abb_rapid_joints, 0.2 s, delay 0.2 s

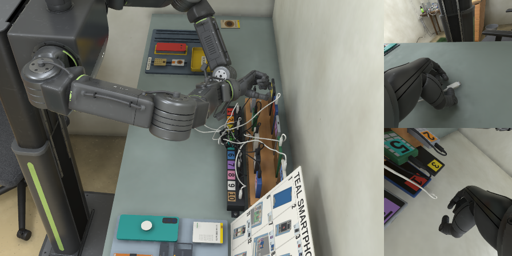R joints 90 16 -119 97 -19 -53 37, 622 52 233, 98 -12 -14, 12 99 0, 9, tips 14 24 90, 15 55 91, 5 36 63, -8 34 56, -18 33 50. L joints 78 34 -124 84 127 -69 -92, 350 180 10, -30 27 -91, 67 74 0, 10, tips 14 -23 90, 15 -55 92, 5 -37 63, -8 -34 55, -18 -32 50. Torso joints 791. Base. Camera 492 -991 1109, -7 70 -71, 99 11 0
T_ROB_R: MoveAbsJ [89.8,16.3,-119.3,97.0,-19.1,-53.3,36.7], vmax, fine, tool0;
T_ROB_R: g_MoveTo 8.6;
T_ROB_R: Set_thumb [14.2,24.4,90.2];
T_ROB_R: Set_index [14.5,54.8,91.3];
T_ROB_R: Set_middle [5.2,36.4,62.7];
T_ROB_R: Set_ring [-8.3,34.1,55.5];
T_ROB_R: Set_little [-18.3,32.8,50.1];
T_ROB_L: MoveAbsJ [78.3,33.9,-123.9,84.3,127.1,-69.3,-91.8], vmax, fine, tool0;
T_ROB_L: g_MoveTo 9.8;
T_ROB_L: Set_thumb [14.5,-23.4,90.2];
T_ROB_L: Set_index [14.7,-55.0,91.5];
T_ROB_L: Set_middle [5.1,-36.5,62.7];
T_ROB_L: Set_ring [-7.8,-34.1,55.3];
T_ROB_L: Set_little [-17.5,-32.4,49.8];
Set_torso [791.2];
Set_base [0.0,0.0,0.0];

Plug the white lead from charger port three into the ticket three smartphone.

T_ROB_R: g_MoveTo 8.4;
T_ROB_R: Set_thumb [14.4,23.9,90.7];
T_ROB_R: Set_index [14.3,54.5,91.1];
T_ROB_R: Set_middle [5.2,36.8,62.5];
T_ROB_R: Set_ring [-8.4,34.2,55.0];
T_ROB_R: Set_little [-17.6,32.8,49.4];
T_ROB_L: MoveAbsJ [76.3,33.2,-123.7,82.3,126.5,-68.8,-92.8], vmax, fine, tool0;
T_ROB_L: g_MoveTo 9.7;
T_ROB_L: Set_thumb [14.1,-23.8,89.9];
T_ROB_L: Set_index [14.6,-54.1,91.1];
T_ROB_L: Set_middle [5.0,-36.7,63.2];
T_ROB_L: Set_ring [-7.7,-34.1,55.5];
T_ROB_L: Set_little [-17.7,-32.6,49.3];
Set_base [-0.1,-0.2,0.0];
